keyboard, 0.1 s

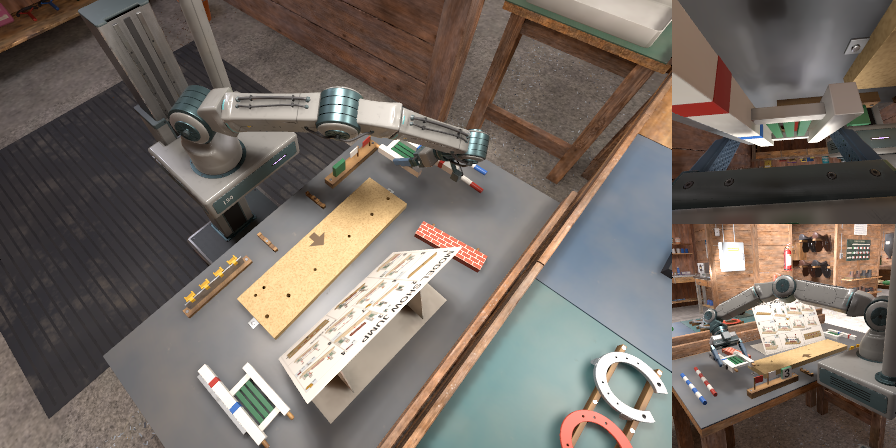R 196 825 719, -56 64 52, -68 0 -73, 105. Base. Camera 1686, -3 87 49, 100 3 0

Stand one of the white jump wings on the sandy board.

> a8 r1 s9 k1 l2 x10
